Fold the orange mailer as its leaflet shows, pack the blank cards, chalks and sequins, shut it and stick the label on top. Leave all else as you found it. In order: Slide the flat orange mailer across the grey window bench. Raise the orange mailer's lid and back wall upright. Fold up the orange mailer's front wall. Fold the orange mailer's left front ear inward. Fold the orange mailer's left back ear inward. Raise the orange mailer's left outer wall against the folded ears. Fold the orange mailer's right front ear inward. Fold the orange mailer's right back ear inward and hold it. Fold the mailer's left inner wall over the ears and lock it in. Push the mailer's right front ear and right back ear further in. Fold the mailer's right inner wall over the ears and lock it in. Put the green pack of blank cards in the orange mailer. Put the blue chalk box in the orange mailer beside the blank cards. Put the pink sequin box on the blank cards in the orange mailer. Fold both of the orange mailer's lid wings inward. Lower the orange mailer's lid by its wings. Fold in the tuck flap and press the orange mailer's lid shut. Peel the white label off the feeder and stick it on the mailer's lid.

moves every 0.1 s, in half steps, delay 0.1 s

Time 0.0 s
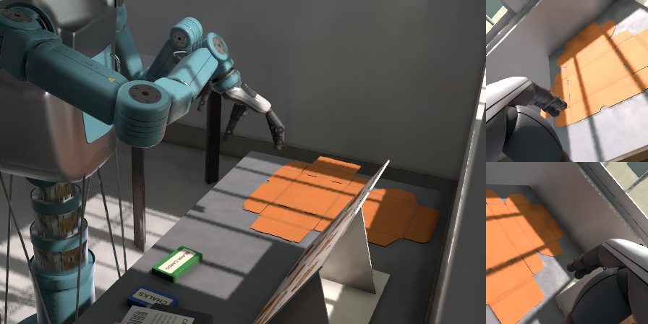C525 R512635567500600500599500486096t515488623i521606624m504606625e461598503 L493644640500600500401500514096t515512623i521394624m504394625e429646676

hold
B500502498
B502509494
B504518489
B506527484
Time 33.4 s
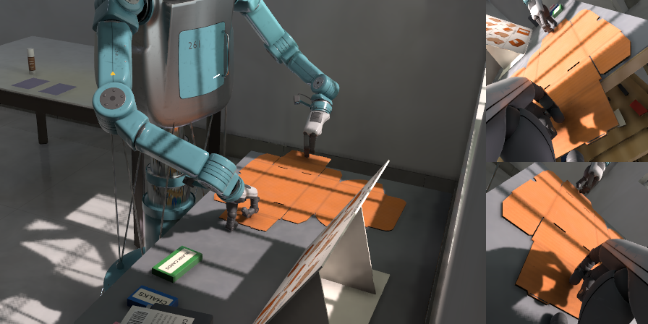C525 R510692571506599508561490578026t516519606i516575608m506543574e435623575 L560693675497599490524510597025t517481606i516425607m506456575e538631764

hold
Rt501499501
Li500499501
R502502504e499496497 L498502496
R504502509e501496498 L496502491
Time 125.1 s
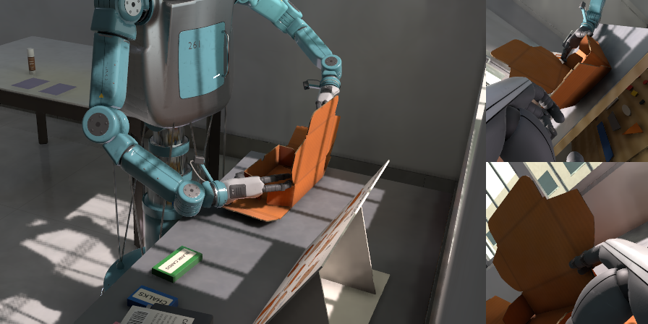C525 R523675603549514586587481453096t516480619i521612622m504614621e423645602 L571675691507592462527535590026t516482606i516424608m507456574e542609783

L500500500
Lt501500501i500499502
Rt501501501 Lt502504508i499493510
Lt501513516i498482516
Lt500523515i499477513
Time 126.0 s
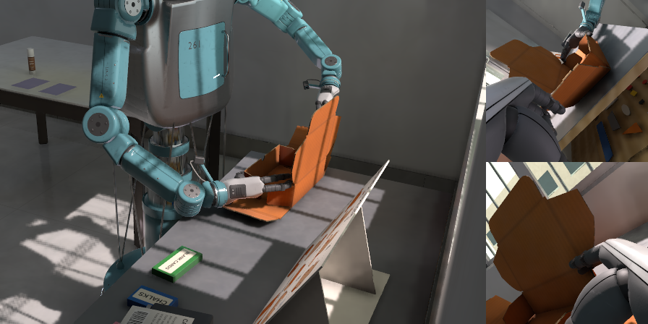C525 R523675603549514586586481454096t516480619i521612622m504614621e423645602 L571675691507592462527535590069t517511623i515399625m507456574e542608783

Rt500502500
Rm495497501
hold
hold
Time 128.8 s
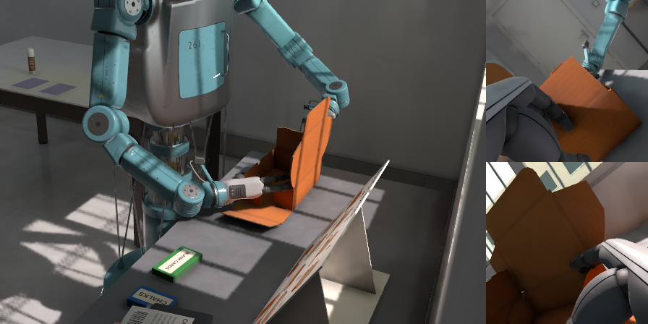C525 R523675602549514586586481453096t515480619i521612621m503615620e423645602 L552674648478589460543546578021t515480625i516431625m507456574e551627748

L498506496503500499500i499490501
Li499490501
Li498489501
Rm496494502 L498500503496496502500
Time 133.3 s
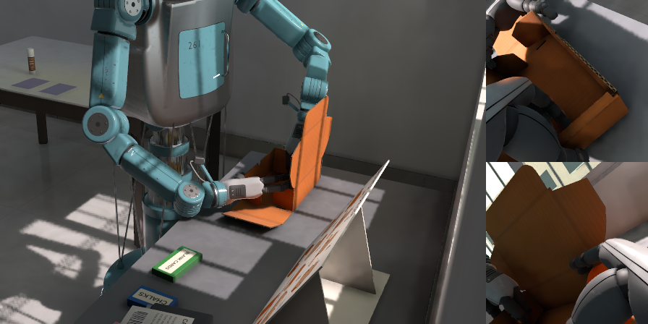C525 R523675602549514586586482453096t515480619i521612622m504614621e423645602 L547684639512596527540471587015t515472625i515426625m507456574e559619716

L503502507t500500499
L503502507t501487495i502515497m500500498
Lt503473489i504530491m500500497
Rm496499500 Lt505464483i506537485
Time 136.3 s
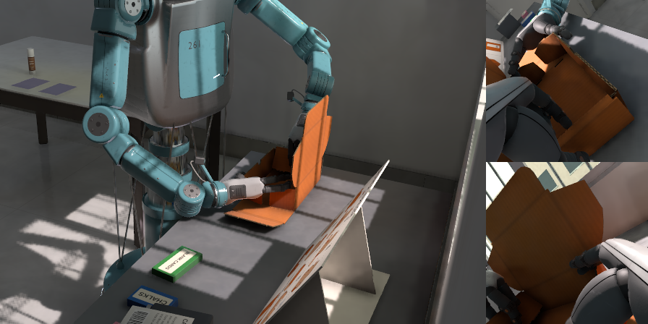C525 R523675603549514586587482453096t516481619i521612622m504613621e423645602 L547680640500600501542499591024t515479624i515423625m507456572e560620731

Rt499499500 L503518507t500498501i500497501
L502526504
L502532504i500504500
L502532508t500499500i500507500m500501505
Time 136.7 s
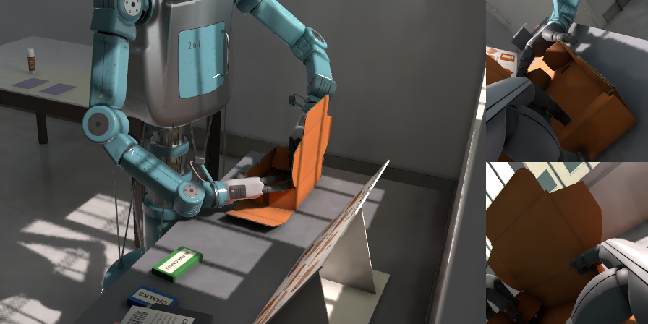C525 R523675603549514586587482453096t515480619i521612621m504613621e423645602 L547682640498600494542506591024t515477625i515421626m506455570e558622733

Rm496499500 Li500507500
L504516512i500506500m500502507
L501494505t500497499i500505499
L502482504m501502503
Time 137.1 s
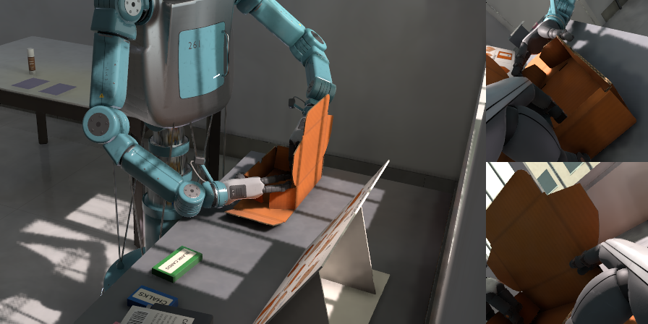C525 R523675603549514586587482453096t515480619i521612621m504613621e423645602 L547683641499600495542505591021t515478625i515429626m506456576e558622734

L501476503
Rm497500500 L502476501t500497500m500502500
Lt500495499i500506499m500500497
Lt501488497i502513497m500500496
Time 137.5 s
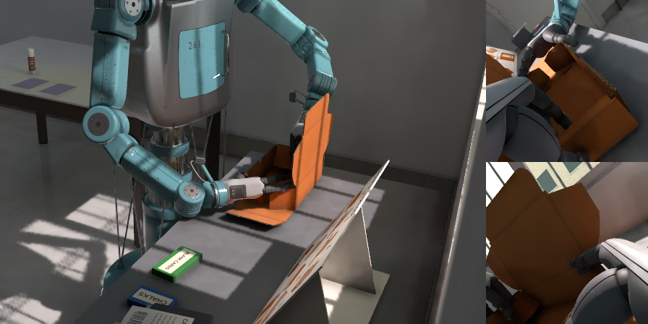C525 R523675603549514586587482453096t515480619i521612621m504614621e423645602 L547679641498600495541505591018t515476624i515430625m506458577e559621735

Lt502482495i503519495
Lt501487497i501511497m500500497
Lt500491498i499502500m500500497
Lt500494499i499496501
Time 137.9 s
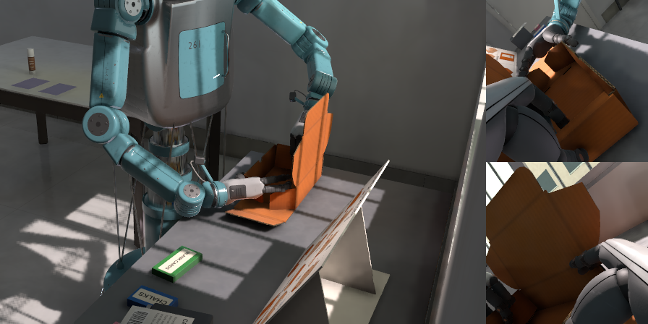C525 R523675603549514586587482453096t515480619i521612621m504614621e423645602 L548679641498600496542505591010t515473623i516441623m506456573e559621735

L499498497t500496500i499495502m500500497
Rm497500501 L498498496t500497500i499495501m500500497
Lt500498500i499496501m500500497
Lt500498499m500500497
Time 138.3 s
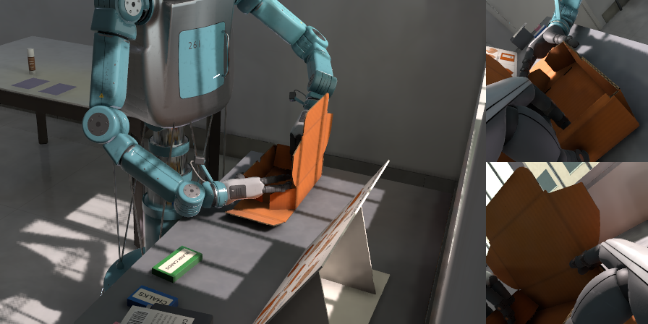C525 R523675603549514586587482453096t515480619i521612621m504615621e423645602 L547679641498600495541505591015t515475624i515435625m507456570e559621734

L500500500t500498499i500498500m500500499
Rm498498500
Lt500499500i500499500m500501502
hold
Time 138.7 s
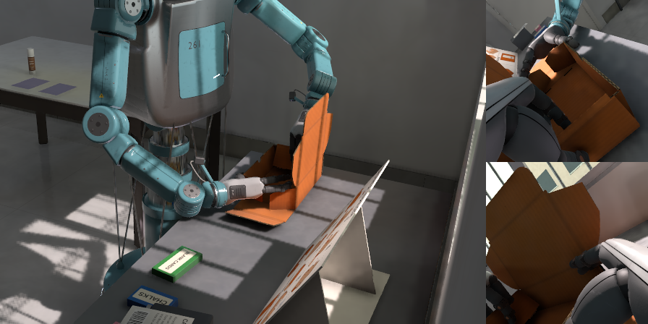C525 R523675603549514586587482453096t515480619i521612621m504614621e423645602 L547679641498600495541505591017t515476624i515432625m507456569e559621735

Lm500500502
Lm500500502
hold
hold
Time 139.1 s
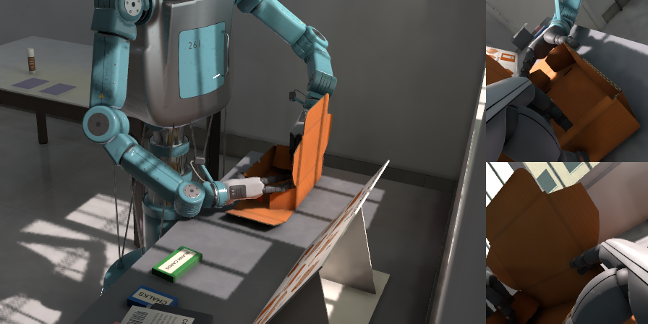C525 R523675603549514586587482453096t515480619i521612621m504614621e423645602 L547679641498600495541505591017t515477624i515431625m507457572e559621735

R501504498t500503501i500500499m497497501 L501500498490500505500t500499500
R503504499 L503500499479502511500t500499500
Rm497497502 L503498502471500513500t500500499i500499500m500500499
Ri500502498 L502496501468500514500t500501500i500498500
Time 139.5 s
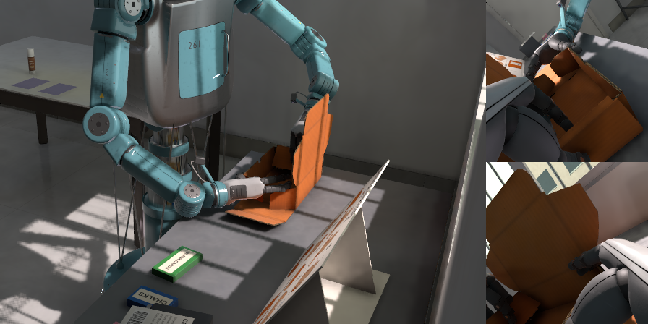C525 R523675603549514586587482453096t515481619i521609623m504612622e423645602 L547678641492598483541519589020t515479625i515431625m507457572e558622739

Rt500502501m497498501 L500494500468500514500t500501500i500498500
L502494501470500515500t500501500i500498500
L502494504468500514500t500501500i500497500
L504496505466500514500i500497500
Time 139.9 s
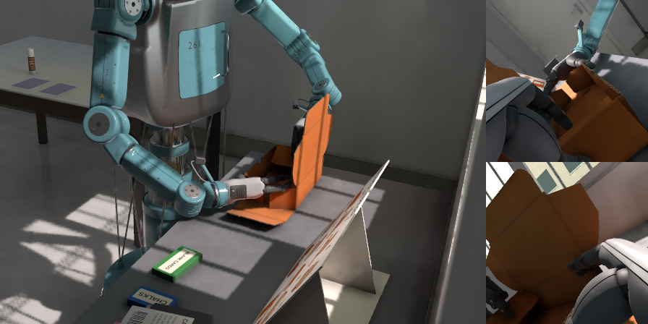C525 R523675603549514586587482453096t515483620i521608623m504611623e423645602 L547676641482591462538542582026t515483625i515427625m507457571e552627745

L505496508465500516500
L505498508465500516500t500498499
L505498508466500514500i500501500e459532498
L505500508468500514500
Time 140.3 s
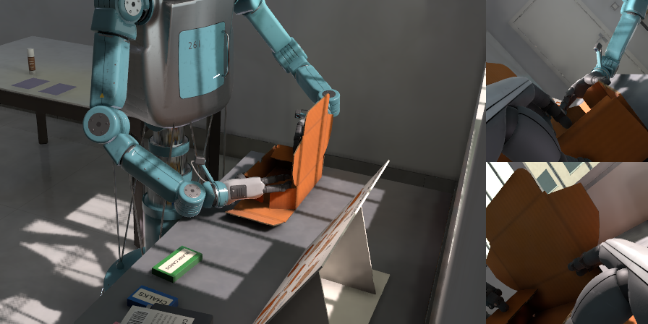C525 R523675603549514586587482453096t515483620i521608623m504611623e423645602 L548675642473576441532565569028t515484624i515425625m507457571e543635747

Rm496499500 L502500504480500509500t500497500
hold
hold
Rt499500500
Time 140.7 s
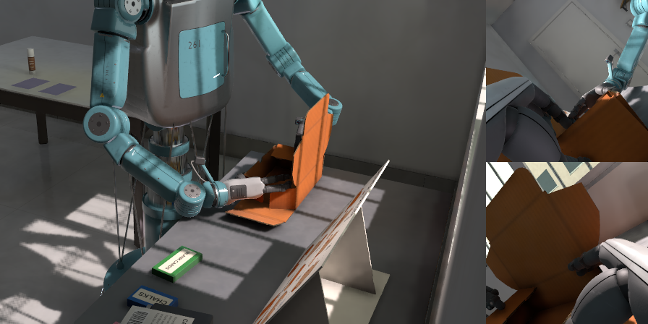C525 R523675603549514586587482453096t515483620i521608623m504611623e423644602 L548675642470569435529572563027t515483624i515426625m507457571e540637746

Rm497499500
Rt500499500 Lt500497500
L500500500t500499500i500504500m499500503
Rm497500500 L502498501504500498500i500505500
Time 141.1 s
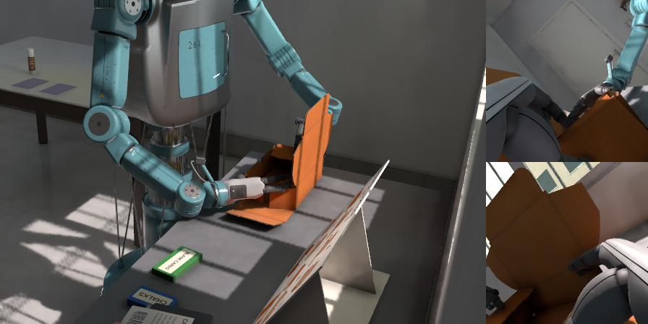C525 R523675603549514586587482453096t515482620i521608623m504611622e423644602 L548675642470569435529572563026t515483624i515427625m506457572e540637746

L502496501i500505500
Rt500501500 L503494502504500498500t501492499i501506499
Rm497499500 L502494504504500498500t501491499i501506499m500499499
Rt500501500 L501494503505500499500t501491499i501506499m500499498
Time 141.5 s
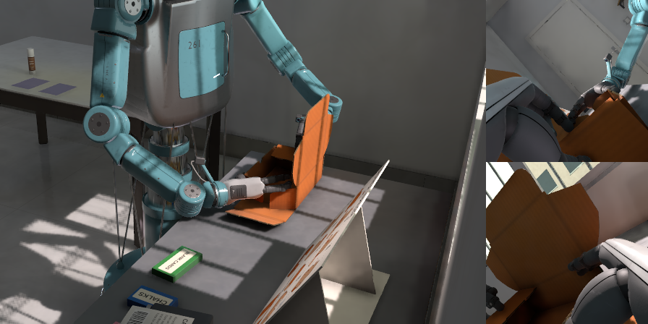C525 R523675603549514586587482453096t515482620i521608623m504612622e423644602 L549674643471572437530570565018t516479624i516433625m506457573e542636747

L501494503505500499500
L501494503i500504499
L503494502504500498500t500496500
L502496501505500499500i500503500
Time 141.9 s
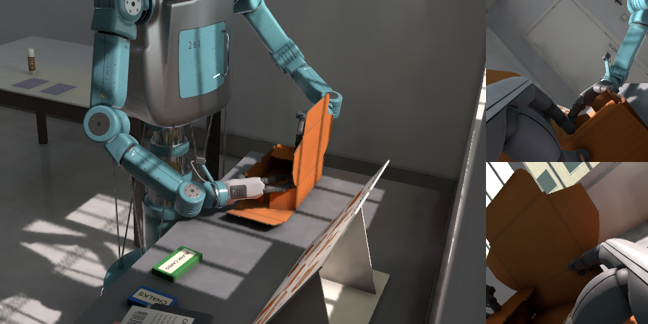C525 R523675603549514586587482453096t515482620i521608623m504612622e423644602 L549673643472574439531567567012t516474624i516437624m506456571e543634749

L502496501504500498500t500497500
Lt500496500i500503500
Li500503499m500500499
Lt500496499i500503499
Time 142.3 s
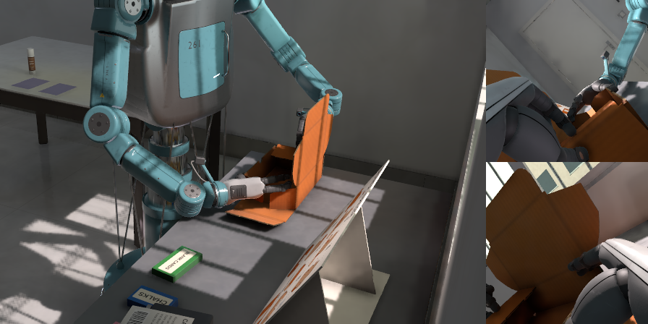C525 R523675603549514586587482453096t515482620i521608623m504612622e423644602 L549672644473576440532566569008t516471624i516440624m506456571e544633749

Lt499495499i500503500
hold
hold
L499502497512500496500t500495499i500504499
L499504495525502490500i500505499m500500499
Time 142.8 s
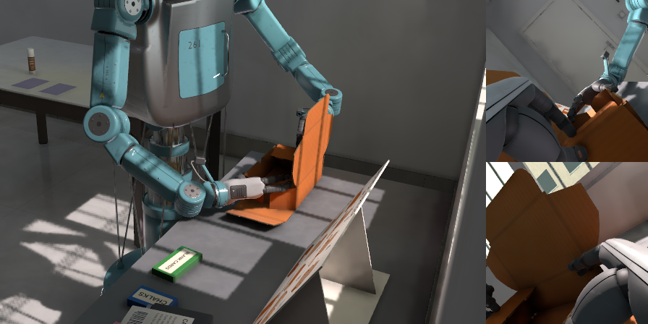C525 R523675603549514586587482453096t515482620i521608623m504612622e423644602 L549672644474578443532563570006t515470624i516441625m506456571e545632750

Rm497500500 L500502493532500486500m500500498
L500504493532500486500t501495499m500500497
R501506498 L499506495529500487500t500496499i500503499m500500497e542462488
L499508495523500488500t500498500i500501500
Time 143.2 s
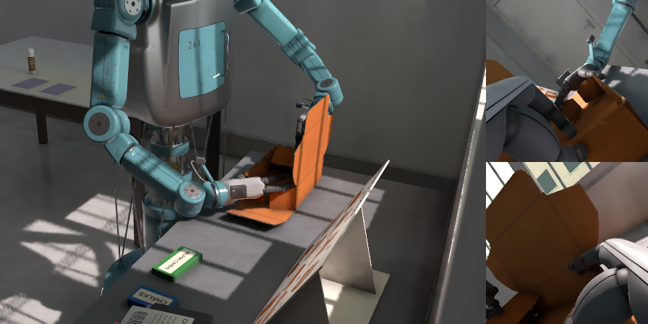C525 R524675603549514586587482453096t515482620i521608623m504612622e423645602 L549673643482590461538543582004t516468624i516442625m506456568e554625748

R504506498 L500510496517500492500t500499500m501500500
R504504498 L499512497509500496500t500501500i500499500m500500502
Rm496499501 L500516500499500502500
R503504499 L501518503492500505500t500501500m500500503
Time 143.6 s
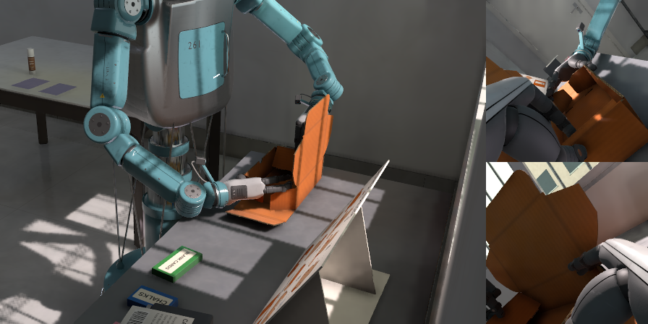C525 R524675602549514586587482453096t515482620i521608623m504612622e424645602 L549675643485593467539536585006t516469624i516440625m506456569e556623746

L501514503492500505500
Lm500500502
hold
Rm496499500 Lm500500501
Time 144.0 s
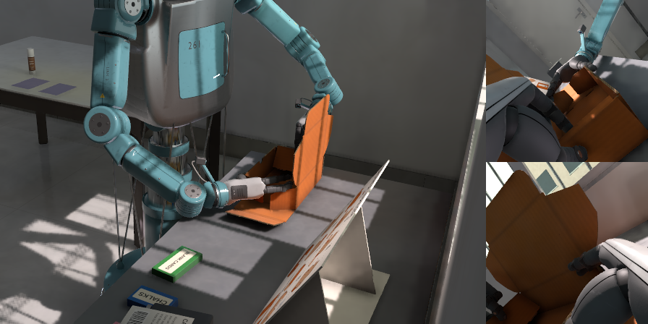C525 R524675602549514586586482453096t515482620i521608623m504612623e424645602 L549676643484592464538540583007t516470624i516439625m507456571e555624747

Li500501500m500500501
R503506499 L498510499503500499500
L498516499509500496500t500500501m500500501
R505506499 L500520500512500496500
R507506497m497499499 L501520498509500496500
L500520500505500499500
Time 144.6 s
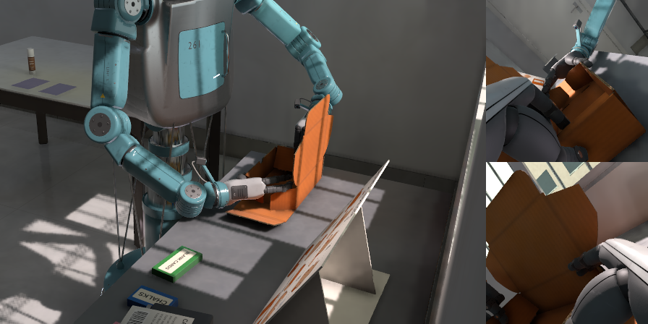C525 R524675602549514586586482453096t515482620i521608623m504612623e424645602 L549679643486594469539534586009t515471625i515438626m507456572e556624745

R503504499 L500518500504500498500
L502522501505500499500e503498490
Rm497500500 L502526501505500499500
Rm497500501 L502528501507500500500t500499499
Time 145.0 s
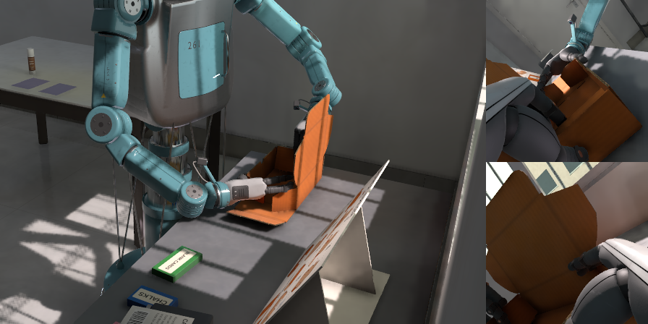C525 R525675602549514586587482453096t515482620i521608623m504611622e425644602 L549680643488595471540531586009t515471625i516439625m507455570e556623744

L501532503508500498500
Rm497500501 L501536503510500499500
L502538504510500499500
L501536505509500501500
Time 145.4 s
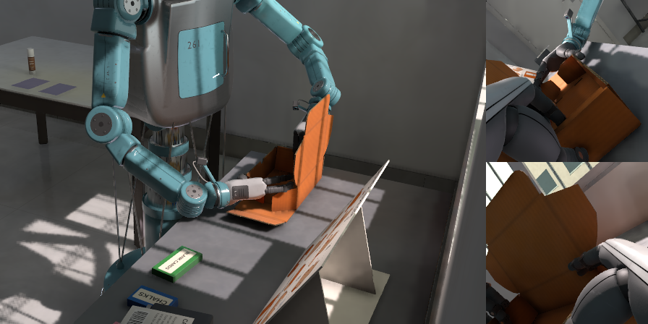C525 R525675602549514586587482453096t515482620i521608623m504612623e425644602 L548681642490596475540527587010t515473624i516440625m507455567e557622742

hold
hold
hold
Rm497498500
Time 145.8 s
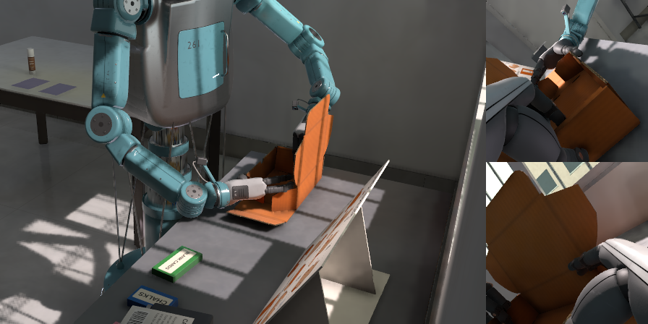C525 R525675602549514586587482453096t515482620i521608623m504612623e425645602 L548681642492597476541525588010t515473624i516440625m507454566e558622741

L502530508505500503500t500492499i501506499
L504524509t501483496i502514495m500502505
L504522509508500502500t502475492i504522491m500502502
L504520509509500501500t502473490i504523489m500501500
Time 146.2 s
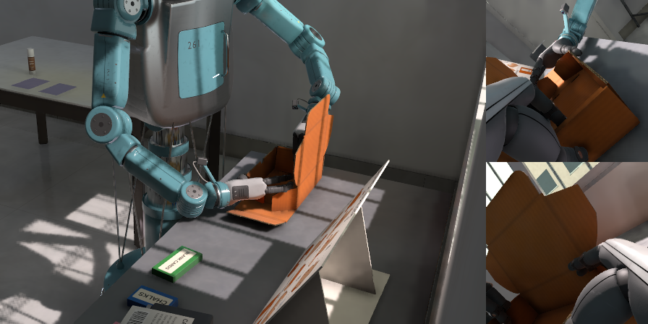C525 R525675602549514586587482453096t515482620i521608623m504611622e425645602 L549681642492597479541523589008t515471624i517441625m507454566e558621741

L504518509509500501500i503524489m500501499
L501518510509500501500m500501499
Rm497500500 Lm500501499
Lm500501499
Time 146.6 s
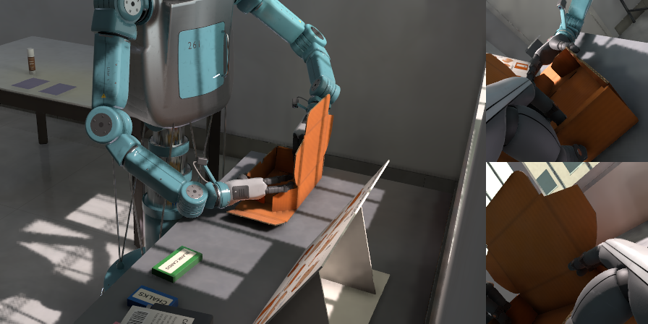C525 R525675602549514586587482453096t515482620i521608623m504611622e425645602 L549681643493598483541518590006t516469624i516441625m507454564e559620740

L504518509
Rm498500500 L504520509
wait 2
L504522509
hold
L504524509
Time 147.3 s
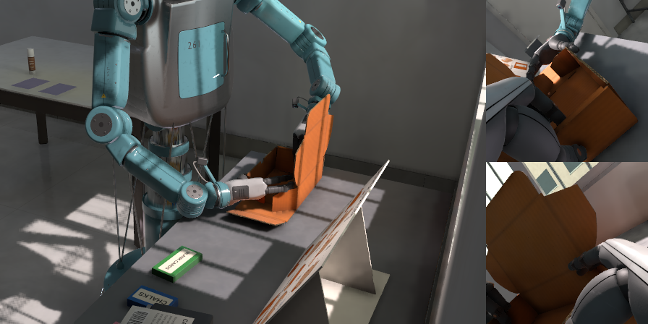C525 R525675602549514586587482453096t515482620i521609623m504612622e425644602 L549681643493598483541519589006t515469624i516441625m507454563e559621740

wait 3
L503518511t503470487i505529485
L503514511t504468487i506530485
L504510509t504468486i506531484
L504506509
Rm497499500 L503504507
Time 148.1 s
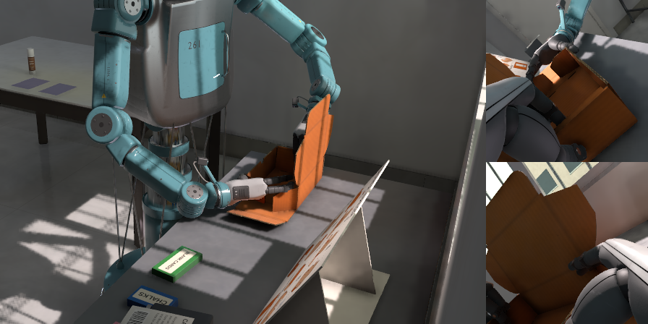C525 R525675602549514586587482454096t515482620i521609623m504612622e425645602 L549681643493598483541518589005t515468624i516442625m507454562e559620740

hold
L502504504i506528486
hold
Rm497500500
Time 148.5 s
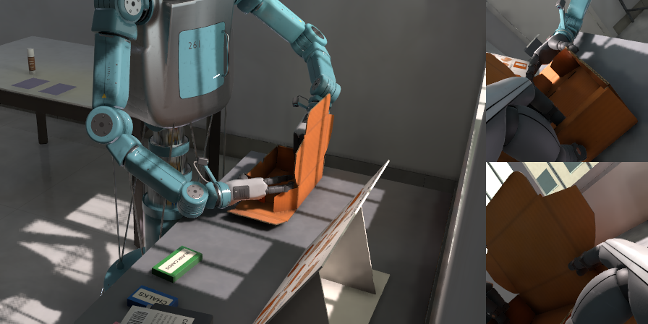C525 R525675602549514586587482454096t515482620i521609623m504612622e425645602 L549681643493598484541518590004t515469624i516444624m507454562e559620741

hold
hold
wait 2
L501502505495500504500
L502502508488500509500
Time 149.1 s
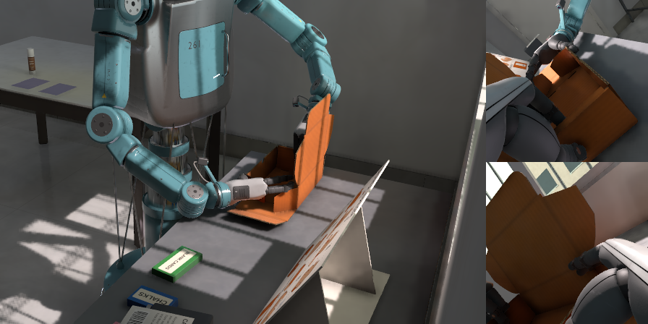C525 R525675602549514586587482454096t515482620i521609623m504612622e425644602 L549681643493598483541518590004t515469624i516444624m507454562e559620741

L502500508482500510500
Ri500502498m496500500 L501500505483500508500
L502500504484500507500
L502500504487498506500t504467485i505524487
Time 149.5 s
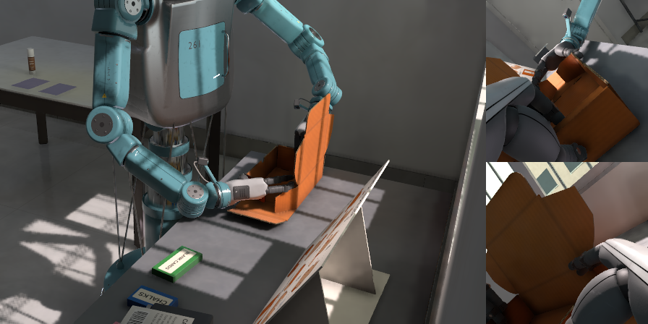C525 R525675602549514586587482454096t515482620i521608623m504612622e425644602 L549681644488596473540529587004t515469624i516446624m507454563e556623745

hold
hold
hold
hold
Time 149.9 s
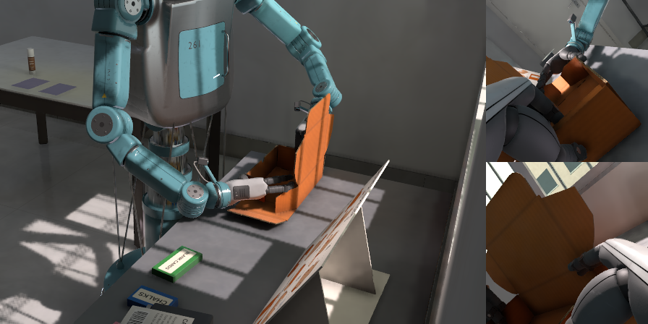C525 R525675602549514586587482454096t515482620i521607623m504612622e425644602 L550681644487594469539533586003t515468624i516446624m507454563e555623746

hold
Rm497499501
hold
hold
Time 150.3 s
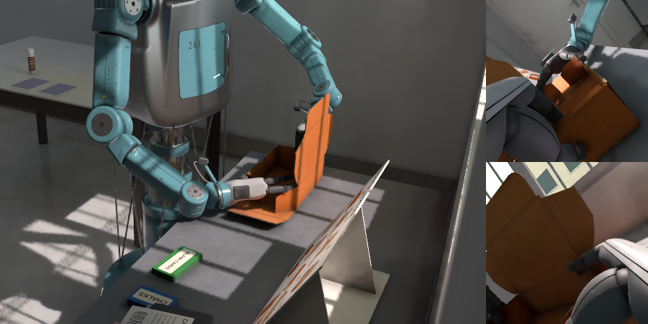C525 R525675602549514586587482454096t515482620i521607623m504612623e425644602 L550681644487594469539533586003t515468624i516446624m507454563e555623746

Rm498499500
L501500498498500503500
hold
hold
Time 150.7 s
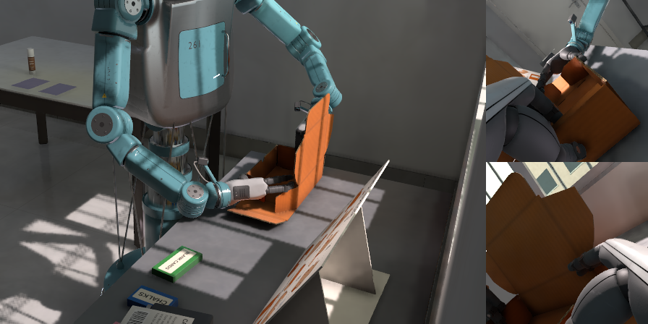C525 R525675602549514586587482454096t515482620i521607623m504612623e425644602 L550681644486594469538534586002t515467624i517446624m507454563e555624746

L498500499
hold
Lt504467485i505524488
Rm497499499
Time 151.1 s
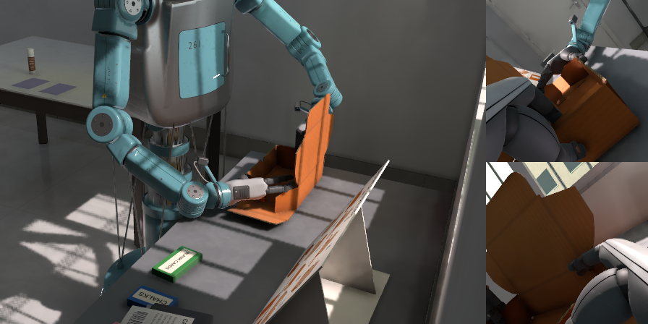C525 R525675602549514586587482454096t515482620i521607623m504612623e425644601 L550681644486594469538534586001t516467623i517448623m507454563e555624746

hold
hold
hold
L500500500i505525486
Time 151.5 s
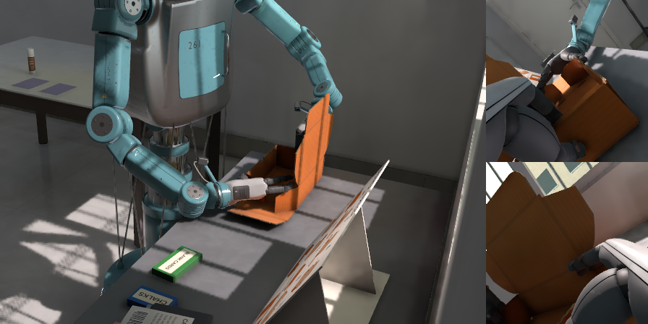C525 R525675602549514586587482454096t515482620i521607623m504612622e425644601 L549681644486594469538534586000t516466623i517447624m507454563e555624746

Rm497500501 Lt505463481i507530482
Lt505462480i507531481
Lt505460479i507533480
hold
hold
Li507533479
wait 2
L498500499507502497500
L499502497513502494500
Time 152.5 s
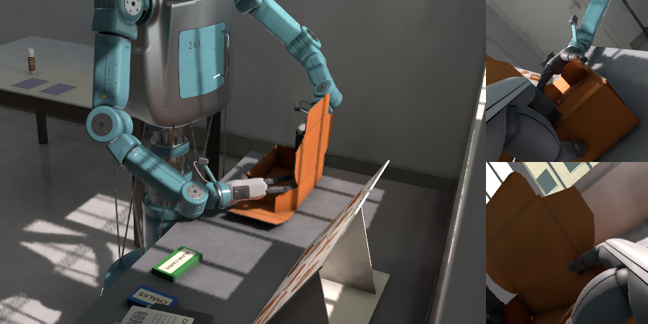C525 R525675602549514586587482454096t515482620i521607623m504612622e425644602 L549681645487595471539532586000t515465624i517447625m507455563e556623745

L498502496516500493500e523478481
Rm498499500 L498502496518500494500
L499502495519500493500
L499504495519500493500
